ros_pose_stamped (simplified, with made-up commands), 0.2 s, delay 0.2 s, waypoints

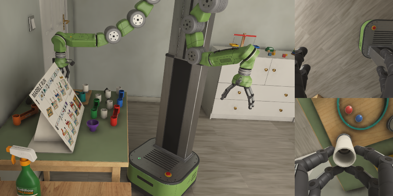R 495 -522 82, 1 -1 -100, 92 40 0, 31, tips 19 -22 146, 18 25 146, -18 7 142, -18 -7 142. L 122 445 164, 0 0 -100, 0 -100 0, 126, tips 18 74 147, 18 -74 147, -18 -74 147, -18 74 147. Base. Camera 1406 772 688, -75 -52 -41, -60 79 9
right_pose: {position: {x: 0.4947, y: -0.5222, z: 0.0823}, orientation: {x: 0.549, y: 0.836, z: -0.001, w: 0.004}}
right_gripper: {position: 0.0312}
right_thumb: {thumb_x: 0.0187, thumb_y: -0.0224, thumb_z: 0.1460}
right_index: {index_x: 0.0184, index_y: 0.0249, index_z: 0.1463}
right_middle: {middle_x: -0.0184, middle_y: 0.0073, middle_z: 0.1420}
right_ring: {ring_x: -0.0184, ring_y: -0.0073, ring_z: 0.1420}
left_pose: {position: {x: 0.1221, y: 0.4450, z: 0.1642}, orientation: {x: -1.000, y: 0.000, z: 0.000, w: 0.001}}
left_gripper: {position: 0.1261}
left_thumb: {thumb_x: 0.0184, thumb_y: 0.0740, thumb_z: 0.1466}
left_index: {index_x: 0.0184, index_y: -0.0741, index_z: 0.1465}
left_middle: {middle_x: -0.0184, middle_y: -0.0741, middle_z: 0.1465}
left_ring: {ring_x: -0.0184, ring_y: 0.0741, ring_z: 0.1465}
base: {forward: 0.0000, left: 0.0000, turn_left: 0.000}

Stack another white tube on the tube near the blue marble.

right_pose: {position: {x: 0.4946, y: -0.5218, z: 0.0817}, orientation: {x: 0.549, y: 0.836, z: -0.001, w: 0.005}}
right_gripper: {position: 0.0497}
right_thumb: {thumb_x: 0.0187, thumb_y: -0.0310, thumb_z: 0.1459}
right_index: {index_x: 0.0184, index_y: 0.0323, index_z: 0.1463}
right_middle: {middle_x: -0.0184, middle_y: 0.0286, middle_z: 0.1460}
right_ring: {ring_x: -0.0184, ring_y: -0.0286, ring_z: 0.1460}
left_pose: {position: {x: 0.1216, y: 0.4453, z: 0.1642}, orientation: {x: -1.000, y: 0.000, z: 0.000, w: 0.001}}
base: {forward: 0.0000, left: -0.0005, turn_left: 0.001}
